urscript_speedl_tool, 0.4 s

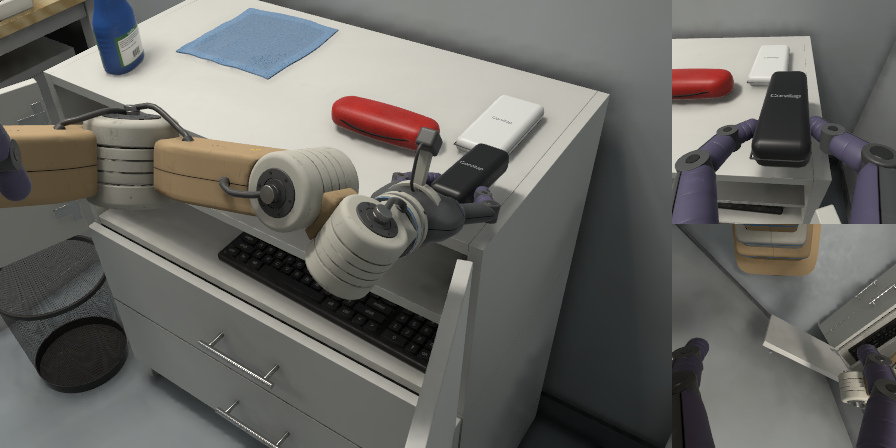R -170 214 227, 0 100 0, -16 0 99, 126, tips 0 -74 146, 0 74 147. L 111 484 624, 48 37 80, 85 0 -52, 38, tips 0 27 145, 0 -27 146. Camera 1340, -3 65 76, 100 5 0

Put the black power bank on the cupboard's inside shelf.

speedl(in_tool([0.000, 0.000, 0.000, 0.00, 0.00, 0.00]), a=5) # right
rq_move(0) # right
set_thumb([0.000, 0.000, 0.000]) # right
set_index([0.000, 0.000, 0.000]) # right
speedl(in_tool([-0.004, -0.005, -0.048, -0.08, 0.04, 0.03]), a=5) # left
rq_move(207) # left
set_thumb([0.000, 0.000, 0.000]) # left
set_index([0.000, 0.000, 0.000]) # left
